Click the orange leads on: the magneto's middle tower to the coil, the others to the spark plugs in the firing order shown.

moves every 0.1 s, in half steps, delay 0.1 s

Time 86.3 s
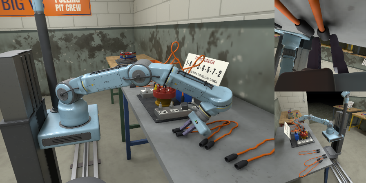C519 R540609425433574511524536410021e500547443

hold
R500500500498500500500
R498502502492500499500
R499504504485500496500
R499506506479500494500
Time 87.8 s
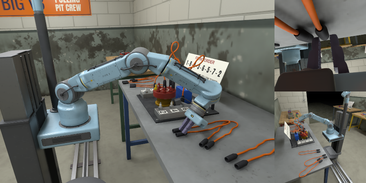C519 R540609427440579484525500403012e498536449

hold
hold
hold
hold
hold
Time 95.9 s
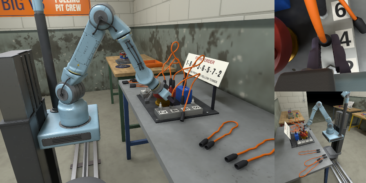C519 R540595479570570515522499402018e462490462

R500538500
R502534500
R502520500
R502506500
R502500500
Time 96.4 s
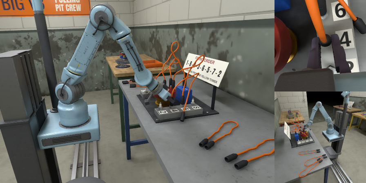C519 R540595479570569515522500402018e461490462

R502496500
hold
hold
R500500500500500500500
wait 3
R500500500500500500510
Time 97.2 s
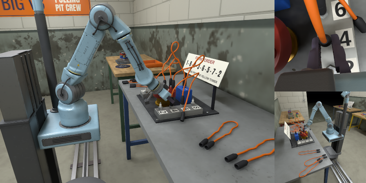C519 R540595479569570515522500402018e461490461

R500498500500500500507
R502498500498500502500
hold
R500500500500500500500
R500500502
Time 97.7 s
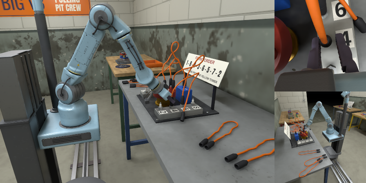C519 R540595479569571515522500402025e461490462

R492494503500498500500
R473476498499492504500
R463466488495486509500
R470472477491480516500
R480484469483476521500
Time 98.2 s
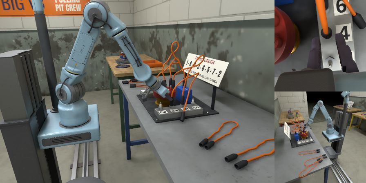C519 R534590478564574518529499404025e452486456

R491492457478470524500
R504502451476464526537
R513506445481462530500
R514504449489458530500
R512500453497456531500
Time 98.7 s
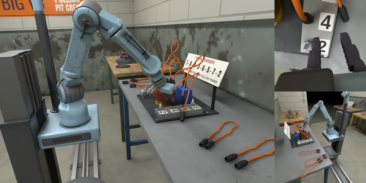C519 R534588465538591519559493420045e453496433

R511498456503456530500
R511496458505456530500
R511494459509456531500
R514494463509456531500
R514494463509456531500
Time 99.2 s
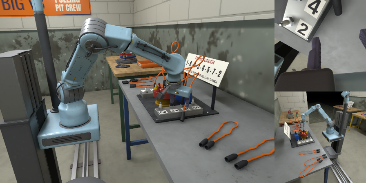C519 R538587453500595532586516451062e464513420

R517494467507456531500e572544530
R522492472505458530500e578538554
R523490480505462528500e578538562
R522490484504466524500e572538563
R524490488504470522500e567546561
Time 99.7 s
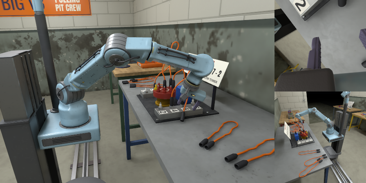C519 R544585444460587530589544491062e484525432

R523492492501474520500
R519496493501476518500
R513496496502482512500
hold
hold
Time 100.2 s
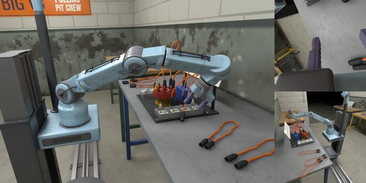C519 R549584443445581522583555507062e496536444

hold
R500500500
hold
hold
R497516507495502495465
R496532515490506488500
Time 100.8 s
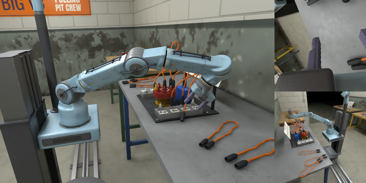C519 R548586444448583521585553505059e495535443

R497540521487508484500
R500546524484510480500
R498552527482512479500e473474474
R497554527482512477500
R499558529479512475500
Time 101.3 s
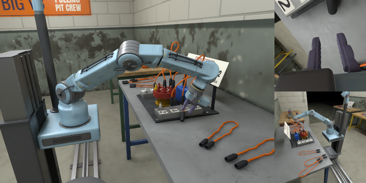C519 R548599450464592513592538491027e488527436

R499550529484512478500
R498538525491508485500
R497532521495504493500
R497528521
R501520516
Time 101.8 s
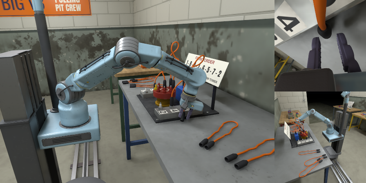C519 R547609457475597506595526482027e487526436

R503508506500500500473
hold
R500500498
hold
hold
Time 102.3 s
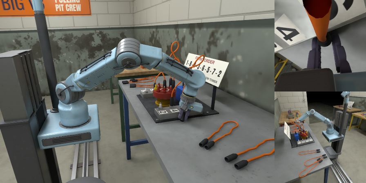C519 R547610458475597506595526482018e488526437

hold
hold
hold
hold
R502472502503508493500
R498444502506520487500
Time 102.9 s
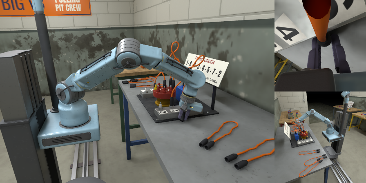C519 R547606458479597509595523478017e486525436

R478424504509530482500
R459418507512538478500e409422465
R435418511512540476500e389412468
R424428519512540476500
R433436546512538476500
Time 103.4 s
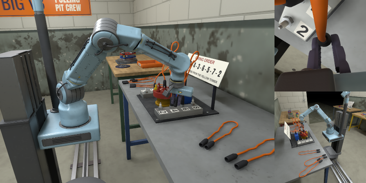C519 R535587460503598521586508450017e461503430

R447442572512536478500
R469454593509530482500
R485462602507526485500
R494466607507524485500
R494464607509524484500
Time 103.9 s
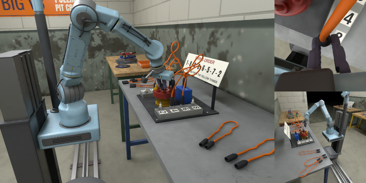C519 R526574485527593525568500427017e446487446

R492460605511530480500
R488456597510536476500
R487458575510536476500
R487464553510532478500
R488470539509530482500
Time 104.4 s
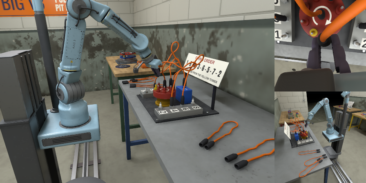C519 R523563509552583521542497409017e433477471

R495480529506524485500
R500490522504518489500
R501496520505514491500
R501496520504514489500
R502496522504516489500
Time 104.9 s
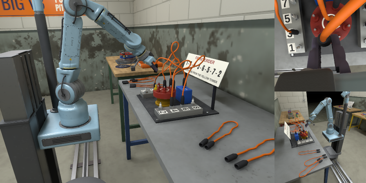C519 R523561516563576515525497403017e428476481

R508504523505514491500
R518520521503510493500
R526532522503506495500
R526534524503506495500
R528536522501506496500
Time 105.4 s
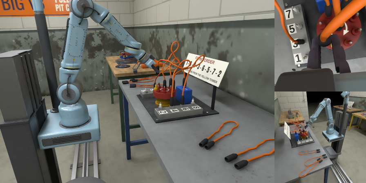C519 R528568522569572511515500401017e436478486

R531540517501504496500
R528536509502504498500
R513518504
R502504502
hold
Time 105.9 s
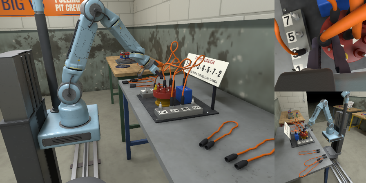C519 R532574524570571510513500401017e445481488

hold
hold
hold
R508502501
R516502501
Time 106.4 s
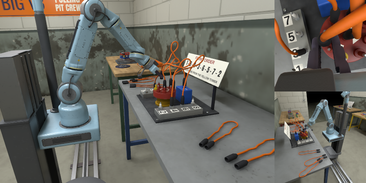C519 R534574525570571510513500401017e446482488

R521504503498500498500
R521504504
R515510504
R510516500
R504518501
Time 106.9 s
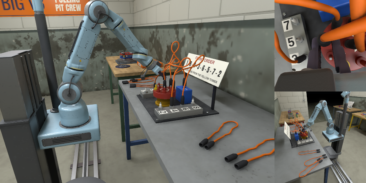C519 R538577525571570509513499401017e451484489

R502516502
R500518500
R500518500
R500518500
R500520500
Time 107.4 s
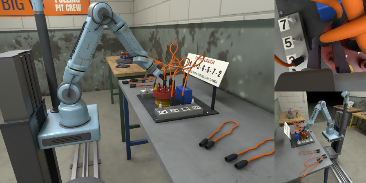C519 R538581525571570509513499401017e455485489

R502524500
R502526500
R500530500
R500536500
R502538500501500504500
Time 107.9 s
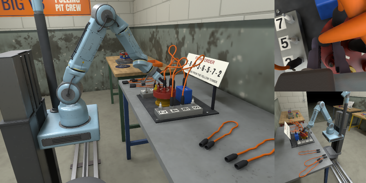C519 R538584525572568509513499401018e459487488

R502536500
R502522500
R500506500
R500500500
R500498500
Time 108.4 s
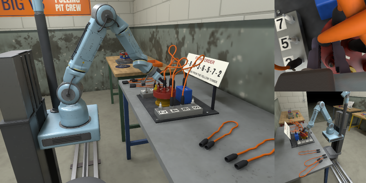C519 R538584525572569509512500401017e458487488

hold
hold
R500500500500500500500
hold
hold
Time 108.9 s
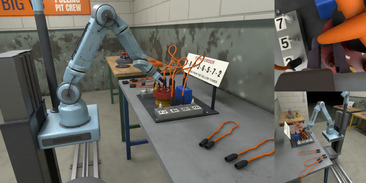C519 R538584525571569509512500401017e458487488

hold
R500500500500500500510
R500500500500500502507
hold
hold
R500498500498500500500
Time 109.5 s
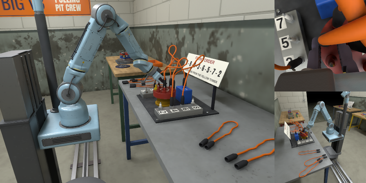C519 R538584525571570509513500401025e458487488

R500498502
R492492503
R476476500
R454460504498502500500
R438454515492508501500
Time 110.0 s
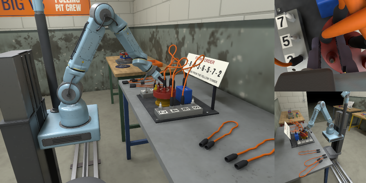C519 R534580525571570508512499401025e451484489

R432458530488512502500
R438474543486514511500e468492516
R446492554483514519500e497504517
R454506561484512527503e515512530
R455516571486510539500e537520536
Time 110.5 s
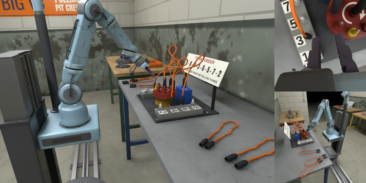C519 R516573538561578490501486401026e443482495

R459526578488508549500
R467532577491506552500
R469534576491504554500
R470532574493504554500
R472532572495504556500
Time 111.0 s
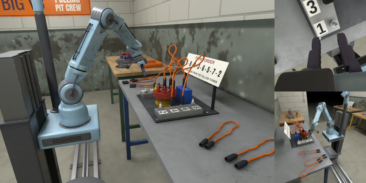C519 R507580557521596480504479402028e461494507

R473532568495504554500
R477532567497504553500
R479530565499504553500e567588547
R482530558501506553500
R487532553503510552500
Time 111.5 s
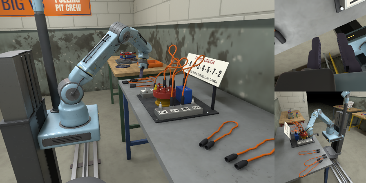C519 R500589577466591478511481403028e479516521

R495530539507512550500
R507528517514516544500
R518526499519520537500
R521520490519518527500
R517512491515514516500
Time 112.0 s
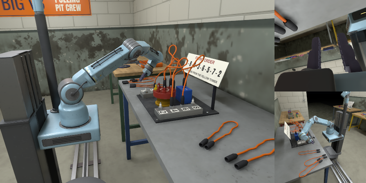C519 R502596582432573496502497400028e492534520

R507506495507508507500
R502502498
hold
hold
B500502500
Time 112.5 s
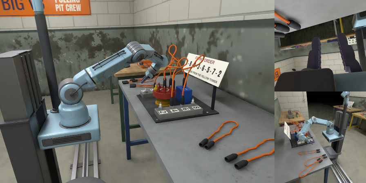C519 R503597581429571501498500400028e493535517

B500512500
B500527500
B500542500
B500551500
B500552500
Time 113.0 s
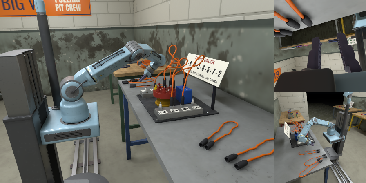C519 R499597597430571501498500400028e490535534

B500548500
B500539500
B500526500
B500510500
hold
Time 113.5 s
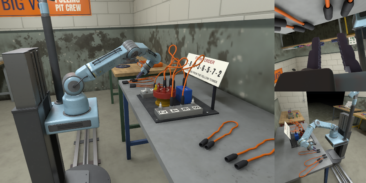C519 R495597615430571501499500400028e486535552

hold
hold
hold
hold
R486516498
R471532495
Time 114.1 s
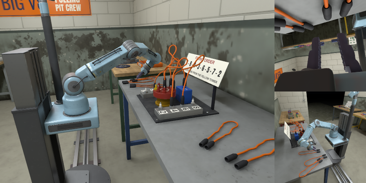C519 R495598614430571501498500400028e486535550

R466540494
R468542493
R477536496
R487530498
R494528499
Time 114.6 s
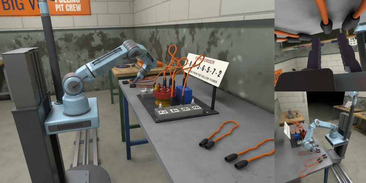C519 R487609613430571501498500400028e487535549

R496528499
R497516496
R501504494
R501500496
hold
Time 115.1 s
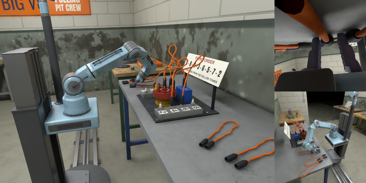C519 R487612612430571501498500400028e487536549

R500500500
R500500500500500500472
R500500500
hold
hold
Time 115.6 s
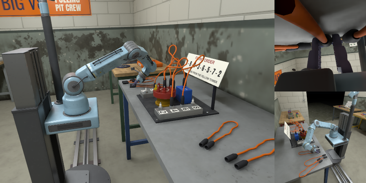C519 R487613612430571501498500400018e487536549

hold
hold
hold
hold
R502472500494508491500
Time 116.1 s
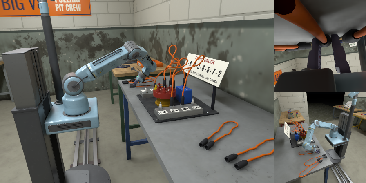C519 R487613612430571501498500400018e487536549

R506444497487514482500
R519434481481520471500
R539444465476524466500
R552456450472528464500e460436482
R561468443471528462500e465448486
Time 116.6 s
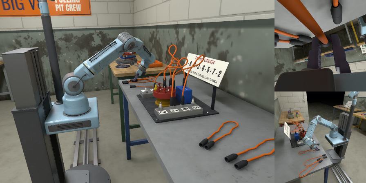C519 R493599607448585499479486403018e477517546

R566476438471528462500e466454492
R564476438471528460500e467460498
R558480445471528460500
R552482450471528460500
R554484446471528460500
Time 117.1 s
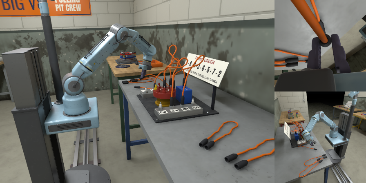C519 R510593591479596483447474419018e468507546

R558484437471528462500
R563484430471528462500
R563482428471528460500
R560482427471528460500
R560482427471528462500
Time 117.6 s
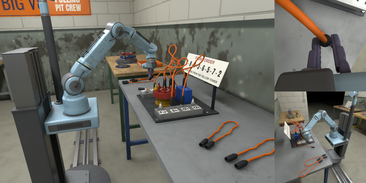C519 R528587570509590456417482447018e464505550

R559484429471526462500
R555486430472526464500e511518514
R540492438477522472500
R523502447484516478500
R509504472490508488500
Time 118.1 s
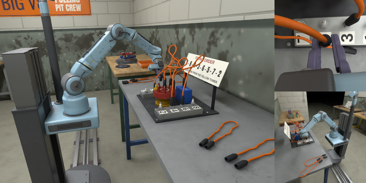C519 R540585552521573435405499469018e466508553

R503500491
hold
hold
hold
hold
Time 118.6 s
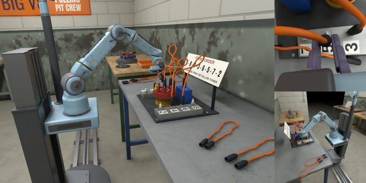C519 R541585551521571433405500470018e466509553

hold
hold
hold
R503500493502500500500
R506502485
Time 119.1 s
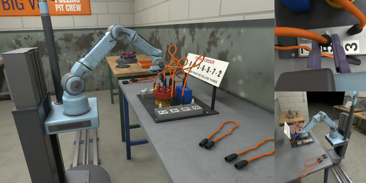C519 R541585551521571433405500470018e466509553

R507504481
R505506481
R504510485502500500500
R503516491
R502518498
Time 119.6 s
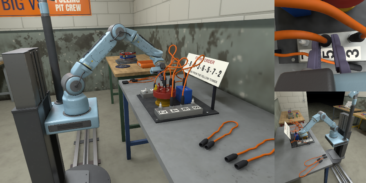C519 R542587547521572434405501470018e467509551

R500518500
R500516500
R500516500
R500518500
R500518500
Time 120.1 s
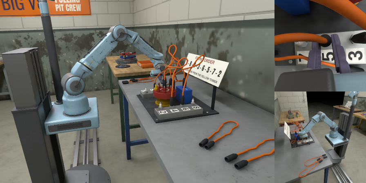C519 R542592546521572434405501470018e468511552

R500524502
R500526502
R500532502
R500538502
R500540502
